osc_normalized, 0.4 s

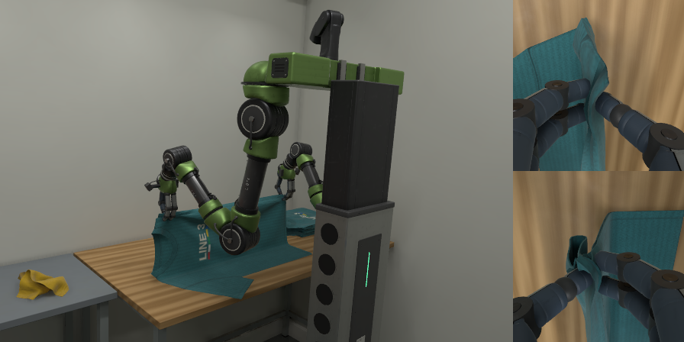R 469 -306 1028, 3 0 -100, -100 -8 -3, 0, tips 0 -12 144, 12 5 146, -12 4 145. L 472 308 1028, 3 0 -100, 100 -9 3, 1, tips 0 5 146, 12 -13 147, -12 -14 146. Base. Camera -837 1094 1449, 72 -67 -16, -67 -74 5

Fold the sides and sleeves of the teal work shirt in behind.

[-0.070, 0.001, 0.067, 0.013, -0.007, 0.000, 1.00, 0.000, 0.000, 0.000, 0.000, 0.000, 0.000, 0.000, 0.000, 0.000, -0.069, 0.000, 0.067, 0.000, 0.000, 0.000, 1.00, 0.000, 0.000, 0.000, 0.000, 0.000, 0.000, 0.000, 0.000, 0.000, 0.000, 0.000, 0.000]
